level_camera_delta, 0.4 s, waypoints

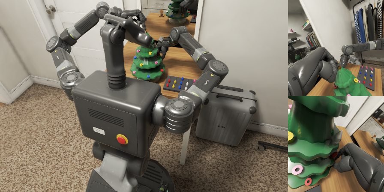R 59 695 1031, -13 99 -9, -53 0 85, 0, tips 16 36 124, 16 58 125, 7 45 63, -10 43 56, -22 42 51. L -31 471 982, 56 81 -14, -78 47 -41, 0, tips 21 -44 80, 17 -48 125, 6 -44 74, -10 -40 66, -22 -39 60. Base. Camera 1596, -5 70 71, 100 7 0

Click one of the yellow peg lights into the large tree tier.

R500500499500500500506t501496500i500503500m500500500r500500500l500500500 L501493500t499500500i500499500m500500500r500500500l500500500 B500500500
